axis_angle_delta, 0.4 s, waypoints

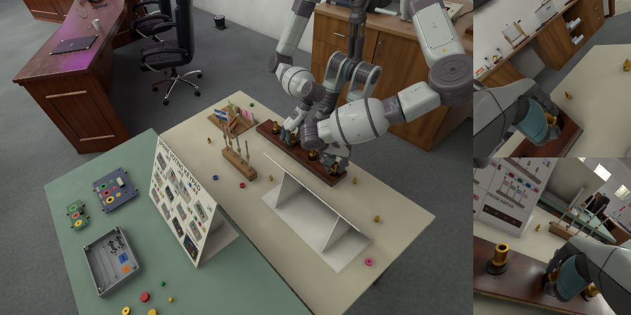R 481 115 58, 0 1 -100, 98 -20 -1, 18, tips 21 38 153, 33 76 154, 8 76 154. L 477 364 59, 1 -2 -100, 94 -34 2, 19, tips 22 -36 153, 34 -75 155, 10 -76 154. Base. Camera 1160 815 1017, -31 -61 -73, -80 58 -14

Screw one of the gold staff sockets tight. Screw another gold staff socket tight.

right position: 0.0 0.1 0.0; rotation: -0.13 -0.04 -0.99 8.1; gripper: 0.4; thumb: 0.2 1.1 -0.3; index: -0.1 -0.4 -0.1; middle: 0.1 -0.4 -0.2
left position: 0.0 0.0 0.0; rotation: 0.13 0.02 -0.99 7.6; gripper: 0.4; thumb: 0.0 -1.2 -0.3; index: -0.1 0.3 -0.1; middle: 0.0 0.6 -0.2
base: 0.0 0.0 0.0
